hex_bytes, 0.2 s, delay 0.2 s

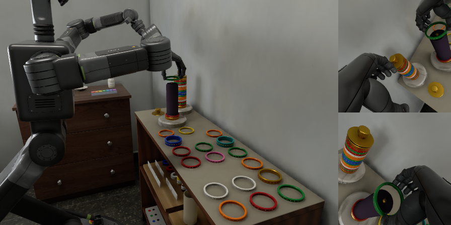R 12 232 1168, 0 100 1, 88 0 47, 64, tips 14 8 124, 21 88 125, 4 86 125, -13 82 122, -27 84 109. L -103 143 1360, 0 100 0, -98 0 18, 67, tips 15 -6 124, 21 -88 125, 4 -88 125, -13 -88 121, -27 -90 108. Base. Camera 475, 0 34 94, 100 1 0

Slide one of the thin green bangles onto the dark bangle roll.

7F87FF8E28008008007D38008008008008008008008008008008008008008008008008008008008008004CC800800800800800800800800800800800800800800800800800800
